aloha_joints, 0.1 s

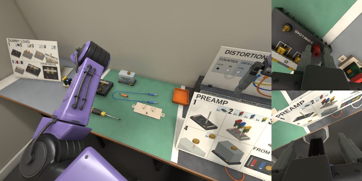R joints 146 23 59 82 101 117 -172, 477 -107 385, 0 0 -100, 0 -100 0, 94. L joints 114 20 -58 74 72 -73 168, 409 658 64, 0 0 -100, -70 72 0, 27. Torso joints 727. Base. Head 36 46. Camera 116 47 622, 56 41 -72, 59 -81 0
[1.995, 0.347, -1.006, 1.284, 1.261, -1.276, 2.928, 0.28, 2.552, 0.401, 1.024, 1.439, 1.756, 2.039, -3.003, 1.00, 0.727, 0.000, 0.000, 0.000, 0.627, 0.799]

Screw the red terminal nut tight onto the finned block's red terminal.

[1.994, 0.348, -1.006, 1.282, 1.261, -1.276, 2.929, 0.12, 2.551, 0.401, 1.024, 1.438, 1.756, 2.039, -3.003, 1.00, 0.727, 0.000, 0.000, 0.000, 0.626, 0.799]
